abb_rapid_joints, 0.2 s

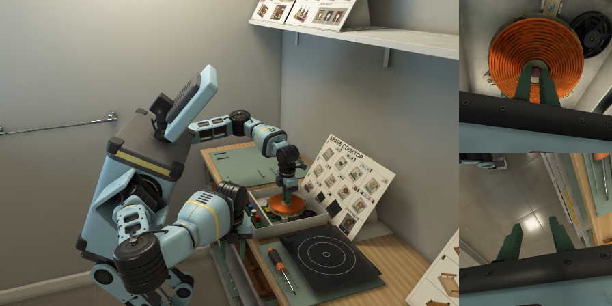R joints 150 73 -113 134 -76 90 -33, 351 -309 152, -1 1 -100, 100 5 -1, 44. L joints 124 24 -105 83 98 -79 76, 564 122 65, 1 0 -100, 32 -95 0, 14. Torso joints 411. Base. Camera 395 -1115 855, -5 91 -42, 100 3 -4
T_ROB_R: MoveAbsJ [150.1,72.9,-113.3,134.3,-76.0,89.6,-33.2], vmax, fine, tool0;
T_ROB_R: g_MoveTo 44.1;
T_ROB_L: MoveAbsJ [123.7,24.2,-104.8,83.5,98.0,-78.9,76.1], vmax, fine, tool0;
T_ROB_L: g_MoveTo 13.9;
Set_torso [410.8];
Set_base [0.0,0.0,0.0];

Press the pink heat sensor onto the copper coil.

T_ROB_R: MoveAbsJ [150.0,72.7,-113.3,134.1,-76.0,89.5,-33.3], vmax, fine, tool0;
T_ROB_L: MoveAbsJ [122.8,24.0,-105.1,83.0,97.6,-78.2,75.9], vmax, fine, tool0;
T_ROB_L: g_MoveTo 0.4;
Set_base [0.0,0.1,0.0];
